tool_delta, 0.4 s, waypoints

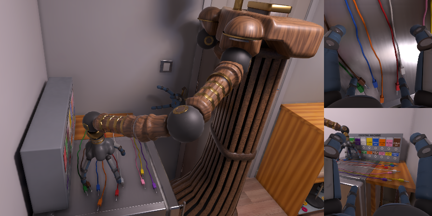R 67 654 1359, -84 -17 -52, -48 68 56, 195, tips 0 -110 179, 109 0 179, 0 109 179, -109 0 179. L -197 764 850, 10 97 20, 68 -21 70, 195, tips 0 110 179, 110 0 179, 0 -111 179, -110 0 179. Base. Camera 810, 4 45 89, 100 -10 0

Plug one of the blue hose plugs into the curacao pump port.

R500500500500500500500t500500500i500500500m500500500r500500500 L493515485499500500482t500487500i488500500m500513500r513500500 B500500500
